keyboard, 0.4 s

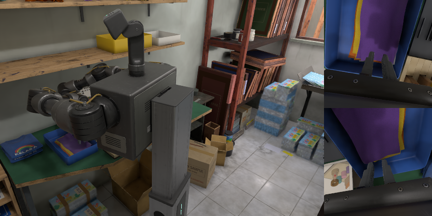R -592 811 1280, -18 97 18, -71 -1 -70, 20. L -457 812 1146, -18 97 18, 71 0 70, 20. Base. Camera 895, 1 46 89, 100 -2 0

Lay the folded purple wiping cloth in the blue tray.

R> a1 L> a1 s1
